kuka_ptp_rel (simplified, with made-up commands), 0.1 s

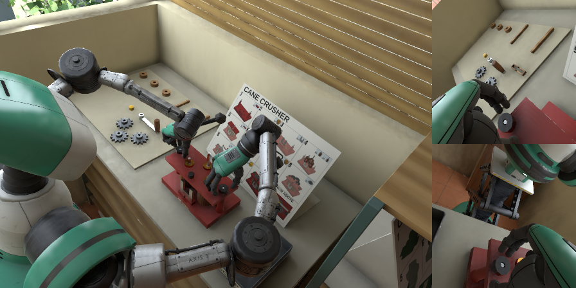R joints 103 39 -84 76 125 -111 -108, 493 -178 138, -1 1 -100, -90 44 1, 44, tips 15 17 124, 23 76 125, 6 77 125, -10 40 66, -22 40 59. L joints 124 9 -107 89 90 -107 141, 514 29 136, 0 0 -100, -37 -93 0, 44, tips 15 -17 124, 24 -76 126, 6 -76 126, -10 -40 66, -22 -39 60. Torso joints 178. Base. Camera 9 -489 846, 59 44 -68, 66 -74 9

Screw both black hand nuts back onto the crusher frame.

R: PTP_REL {A1 0.00, A2 -0.13, A3 -0.04, A4 -0.20, A5 -0.13, A6 -0.07, A7 -0.18}
R: GRIP(44.4)
L: PTP_REL {A1 -0.12, A2 -0.22, A3 0.00, A4 -0.43, A5 0.05, A6 -0.15, A7 0.11}
